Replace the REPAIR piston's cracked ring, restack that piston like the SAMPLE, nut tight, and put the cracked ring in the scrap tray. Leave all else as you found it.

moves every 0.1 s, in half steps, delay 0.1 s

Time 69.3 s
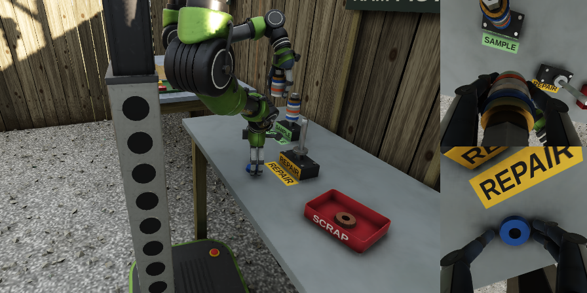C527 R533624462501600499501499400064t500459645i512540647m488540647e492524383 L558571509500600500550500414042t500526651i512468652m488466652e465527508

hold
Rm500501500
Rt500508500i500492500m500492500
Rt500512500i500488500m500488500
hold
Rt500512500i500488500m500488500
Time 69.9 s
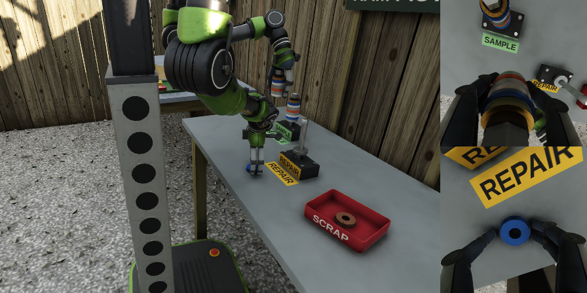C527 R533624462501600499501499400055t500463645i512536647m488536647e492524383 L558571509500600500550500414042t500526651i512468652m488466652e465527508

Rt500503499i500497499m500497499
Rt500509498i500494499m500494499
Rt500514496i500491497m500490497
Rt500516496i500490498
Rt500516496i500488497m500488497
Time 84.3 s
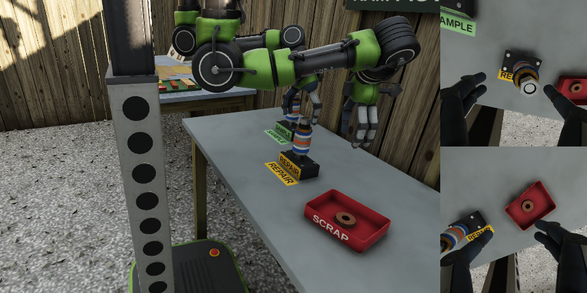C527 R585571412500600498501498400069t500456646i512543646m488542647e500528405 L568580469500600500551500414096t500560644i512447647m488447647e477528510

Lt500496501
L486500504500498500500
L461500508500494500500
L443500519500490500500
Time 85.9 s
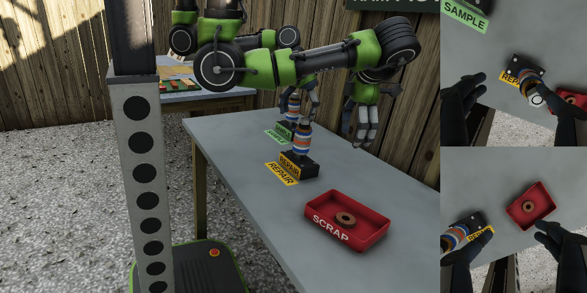C527 R586571413500600498501498400069t500456646i512543646m488542647e500528405 L568580473500600500568500426087t500551646i512447647m488447647e473528512

L431500503500496500500
L448500534t500496501
L474502557t500493501
L507502562t500490501
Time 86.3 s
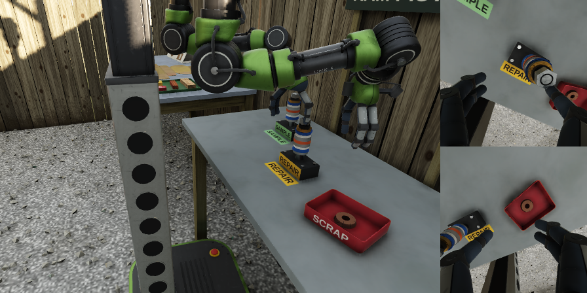C527 R585571411500600498501498400069t500456646i512543646m488542647e500528405 L558580469500600500570500428099t500563644i512447647m488447647e466527515

L539500556t500489501
L565500536t500491501
L568500502
L552500468
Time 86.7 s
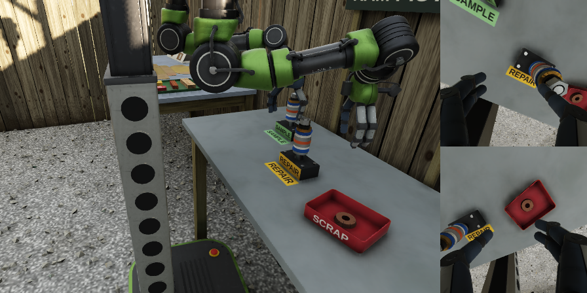C527 R585571412501600498501498400069t500456646i512543646m488542647e500528405 L560580477500600500569500427085t500549646i512447647m488447647e465527514

L524498446t500506500
L491498441t500508500
L459498447t500510500
L437500468t500506499
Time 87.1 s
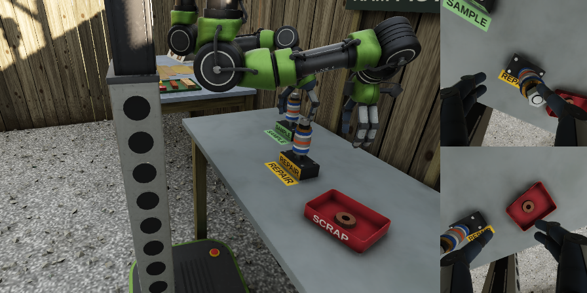C527 R586571413500600498501498400069t500456646i512543646m488542647e500528405 L567580473500600500571500429087t500551646i512447647m488447647e472528512

L434500503
L450500533t500495500
L474502557t500492501
L507502562t500490502
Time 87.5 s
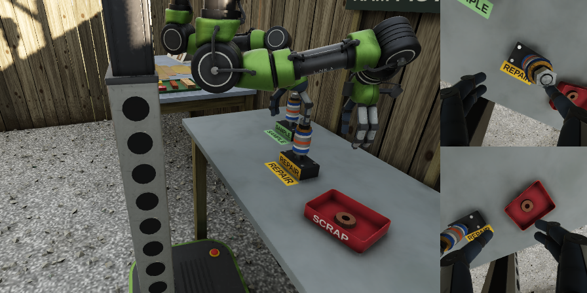C527 R585571411500600498501498400069t500456646i512543646m488542647e500528404 L557580470500600500570500428099t500563644i512447647m488447647e464527515

L540500557t500489502
L565500536t500492501
L567500500
L549500469t500502500
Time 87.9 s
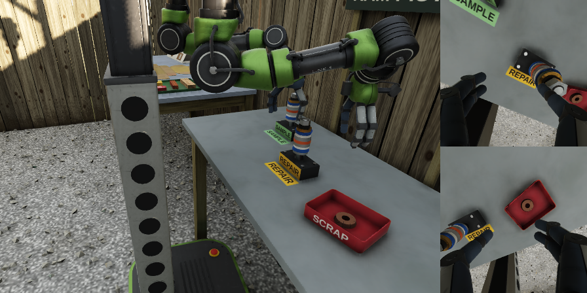C527 R585571412501600498501498400069t500456646i512543646m488542647e500528405 L560580477500600500569500428085t500548646i512447647m488447647e466527514

L522498445t500506500
L491498441t500508500
L461498447t500510499
L437500468t500506499
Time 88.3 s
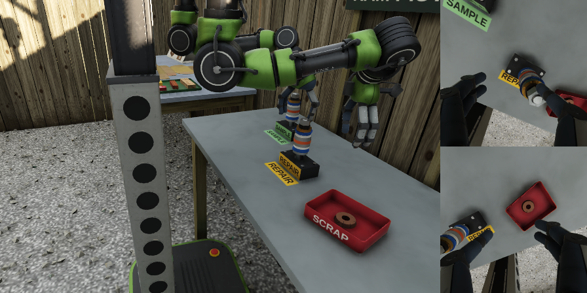C527 R586571413500600498501498400069t500456646i512543646m488542647e500528405 L567580473500600500571500430087t500551646i512447647m488447647e472528512

L432500501
L448500534t500496500
L474502557t500493501
L505502563t500490501
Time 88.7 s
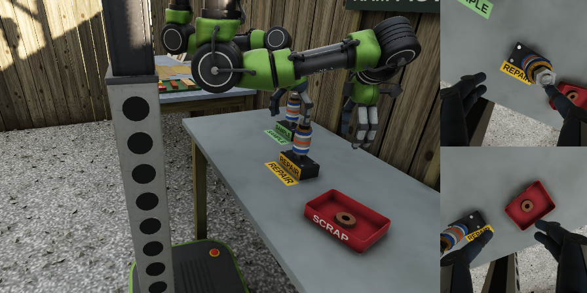C527 R585571411500600498501498400069t500456646i512543646m488542647e500528404 L557580470500600500570500428099t500563644i512447647m488447647e464527515

L540502557t500488502
L565502539t500488502
L571502504t500497501
L552502471t500501500
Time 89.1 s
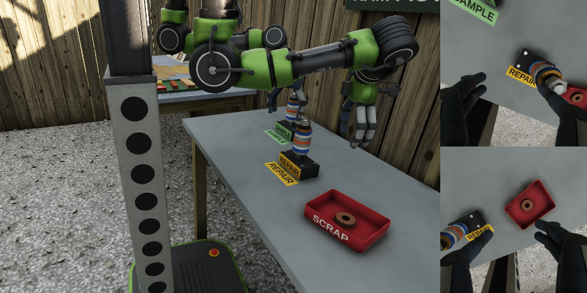C527 R584571412501600498501498400069t500456646i512543646m488542647e500528405 L560580477500600500568500427085t500548646i512447647m488447647e465527514

L524500446t500505500
L502498443t500508500
L489498455t500510499
L484498470t500508499
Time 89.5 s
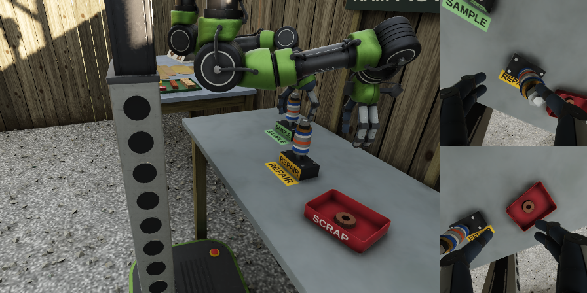C527 R586571413500600498501498400069t500456646i512543646m488542647e501528405 L568581473500600500571500429085t500549646i512447647m488447647e472528512

hold
hold
Lt500498500
Lt500497500
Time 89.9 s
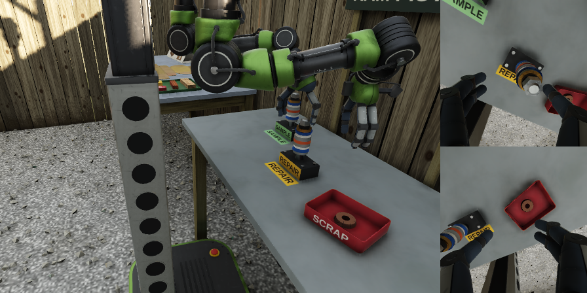C527 R585571412500600498501498400069t500456646i512543646m488542647e500528405 L565580469500600500570500429095t500558645i512447647m488447647e472528512

L487500499t500496500
L467502492t500495501
L450502487t500495501
L441502488t500494501
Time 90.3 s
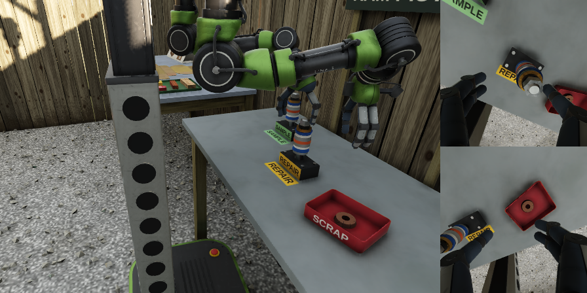C527 R586571412500600498501498400069t500456646i512543646m488542647e500528405 L565580469500600500570500429094t500558645i512447647m488447647e472528512

L460500478500496500500t500492501
L499500462500484500500t500492501
L547500459500474500500
L583502475500468500500t500501500
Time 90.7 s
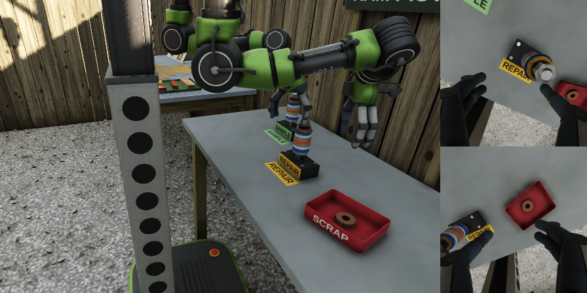C527 R585571412500600498501498400069t500456646i512543646m488542647e500528405 L559581465500600500573500431088t500551646i512447647m488447647e470528514

L586502493500470500500t500503500
L561500503
hold
L507498504
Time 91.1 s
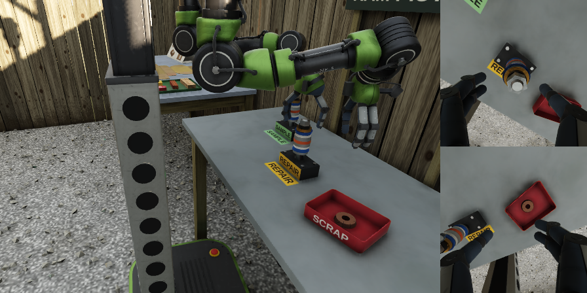C527 R586571412500600498501498400069t500456646i512543646m488542647e500528405 L571581463499600500581501442089t500553646i512447647m488447647e478528510

hold
hold
hold
hold
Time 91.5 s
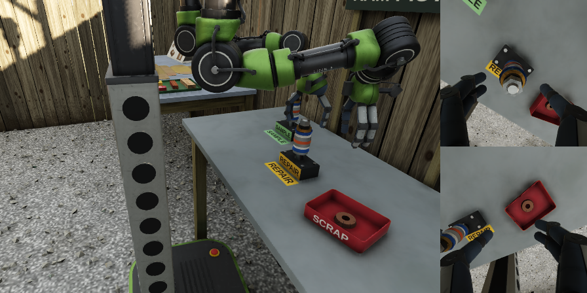C527 R585571412500600498501498400069t500456646i512543646m488542647e500528405 L572581463500600500582500443090t500554646i512447647m488447647e479528509

hold
L499500499
hold
hold
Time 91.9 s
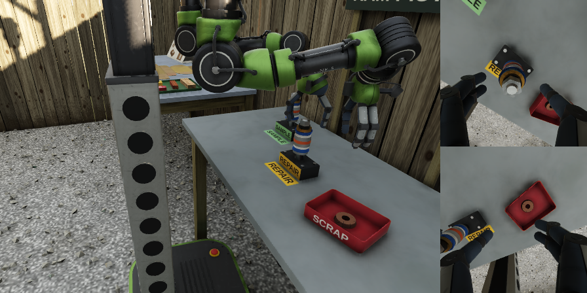C527 R585571412500600498501498400069t500456646i512543646m488542647e500528405 L572581463500600500582500443090t500554646i512447647m488447647e479528509

hold
hold
Lt500493500i500509500m500508500
Lt500489500i500512500m500512500
Li500512500m500512500
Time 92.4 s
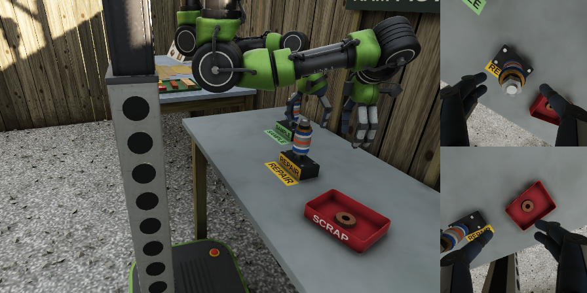C527 R585571412500600498501498400069t500456646i512543646m488542647e500528405 L572581463500600500582500443084t500551646i512450647m488450647e479528509

Lt500489500i500512500m500512500
Lt500489500i500512500m500512500
Lt500489500i500512500m500512500
Lt500488500i500512500m500512500
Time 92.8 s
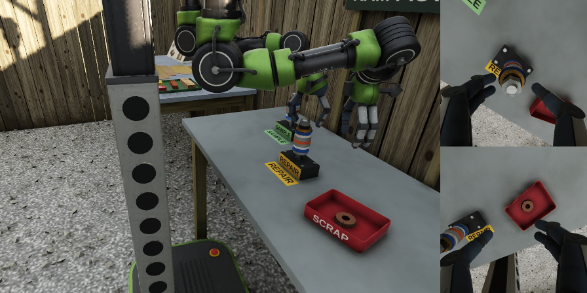C527 R585571412500600498501498400069t500456646i512543646m488542647e500528405 L572581463500600500582500443056t500537646i512465647m488464647e479528509

Lt500487500i500512500m500512500
Lt500487500i500512500m500512500
Lt500487499i500512500m500512500
Lt500496499i500502500m500502500
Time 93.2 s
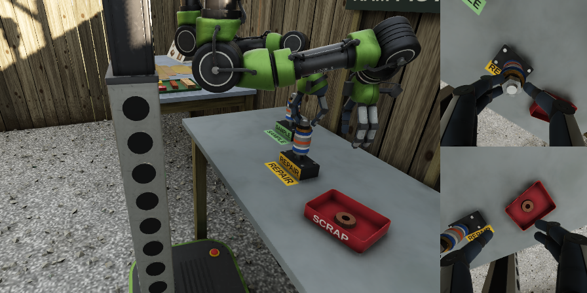C527 R585571412500600498501498400069t500456646i512543646m488542647e500528405 L572581463500600500582500443026t500521646i512479647m488478647e479528509

Lt500491496i500506497m500508497
Lt500476488i500517492m500519492
Lt500464477i500528486m500530485
Lt500464477i500528487m500531485
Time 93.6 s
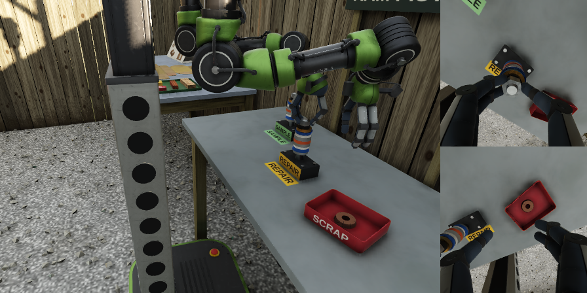C527 R585571412500600498501498400069t500456646i512543646m488542647e500528405 L572582463500600500582500443021t500519644i512482645m488479646e479528509

Lt500464478i500528487m500533484
hold
hold
L497496500499510499500
L497496500499522499500
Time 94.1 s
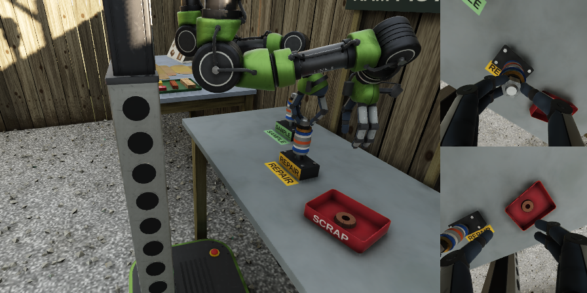C527 R585571412500600498501498400069t500456646i512543646m488542647e500528405 L572582463499600501582501443020t500518644i512483645m488479646e480528509

L497496500499540499500
L497496500499554499500
L497496500499564499500
L497496500499566499500
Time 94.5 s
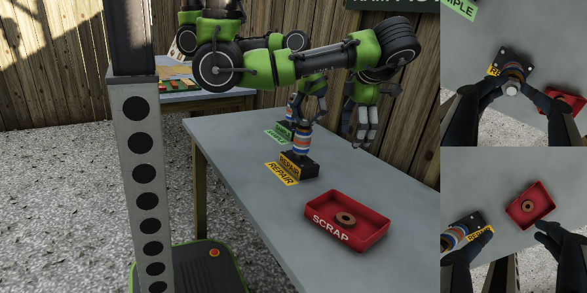C527 R585571412500600498501498400069t500456646i512543646m488542647e500528405 L572582463499600500570501428019t500518644i512483645m488479646e480528509

L497496500499558499500
L496496502500546497500
L494496500499534499500
L494496500499530499500
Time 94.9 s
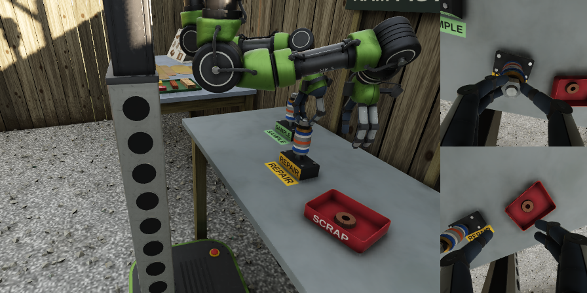C527 R585571412500600498501498400069t500456646i512543646m488542647e500528405 L573582463499600500547501412019t500518644i512484645m488479646e483528508

L494496500499526499500t500465479i500525488m500534483
L494496500499526499500
L496496502499526499500
L496496502500526500500
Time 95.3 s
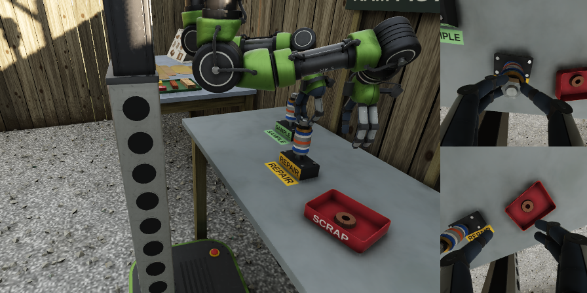C527 R585571412500600498501498400069t500456646i512543646m488542647e500528405 L573582463500600500536500407019t500518644i512484645m488479646e484527508

L496496502500526500500
L495496503500528500500
L495496503499528499500
L495496503499528499500
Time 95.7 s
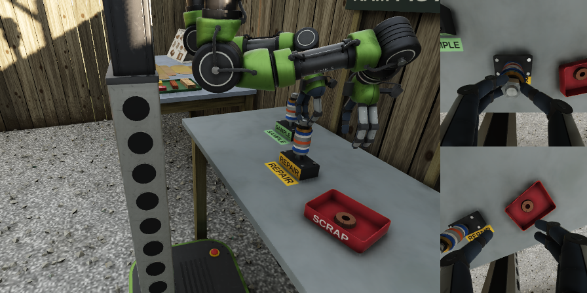C527 R585571412500600498501498400069t500456646i512543646m488542647e500528405 L573582462500600500523500403019t500518644i512484645m488479646e487527507

L496498502500494500500
hold
hold
L496498502
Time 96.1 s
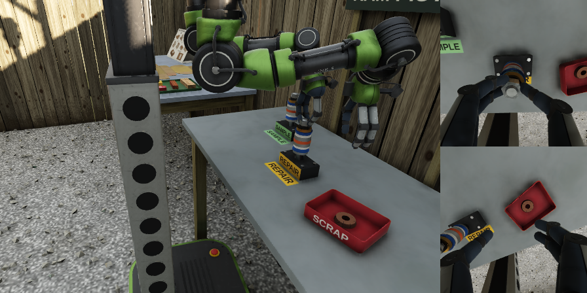C527 R585571412500600498501498400069t500456646i512543646m488542647e500528405 L573582462500600501525501403019t500518644i512485645m488479646e486527507

hold
L496492502t500478489i500515494m500522491
L493474502t500496499i500503499m500504499
L490454505t500501500i500499500m500499500
L487434512t500502500i500498500m500497500
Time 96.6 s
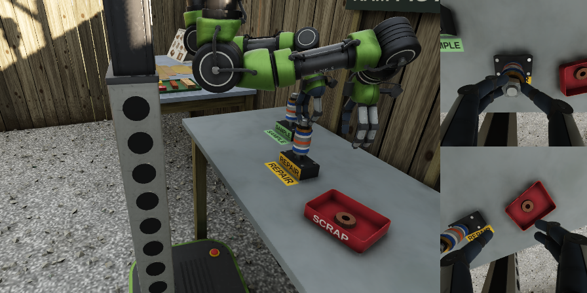C527 R586571412500600498501498400069t500456646i512543646m488542647e500528405 L573580463500600501525501403021t500519644i512484645m488478647e486527507

L479432530t500503500i500497500m500497500
L474446560t500512501i500487501m500490500
L471462587t500520501i500478501m500483500
L470474607500500500500t500521501i500477501m500482500
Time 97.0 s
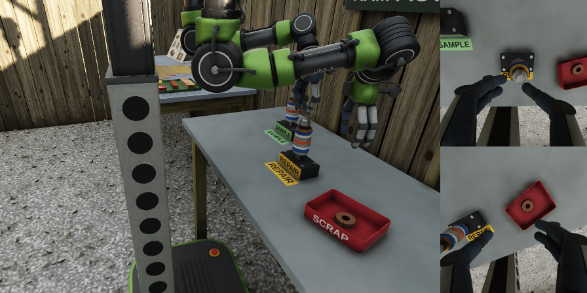C527 R585571412500600498501498400069t500456646i512543646m488542647e500528405 L570571468500600500525500403033t500525644i512478645m488473647e484527508

L467480615
L466480617
L466482611t500503500i500496500
L469484598500500500500
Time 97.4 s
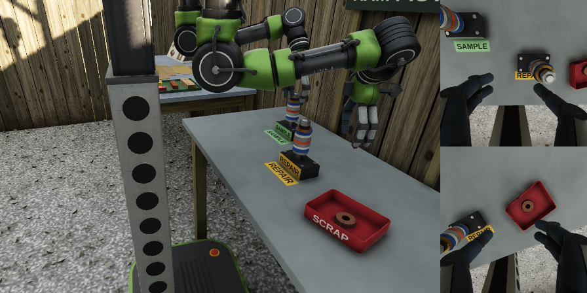C527 R585571412500600498501498400069t500456646i512543646m488542647e500528405 L565568485500600500525500403068t500543645i512459646m488458647e477528510

L476488575
L486492546
L493496523
hold
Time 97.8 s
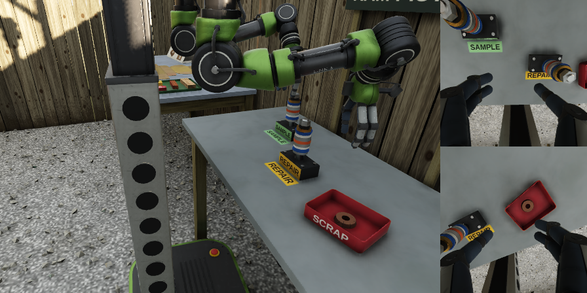C527 R585571412500600498501498400069t500456646i512543646m488542647e500528405 L562566497500600499525499403069t500543645i512457646m488457647e473528510

hold
hold
hold
hold
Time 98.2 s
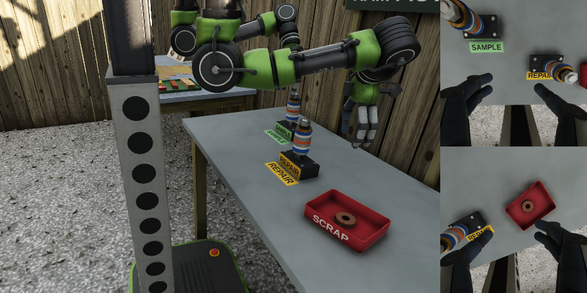C527 R585571412500600498501498400069t500456646i512543646m488542647e500528405 L562566497500600500525500403069t500543645i512457646m488457647e473528510

hold
L497498500
hold
hold
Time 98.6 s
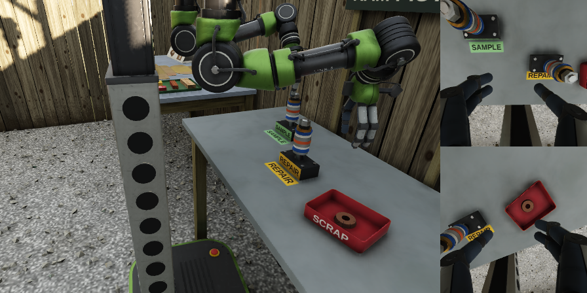C527 R585571412500600498501498400069t500456646i512543646m488542647e500528405 L562566497500600500525500403069t500543645i512457646m488457647e473528510

done
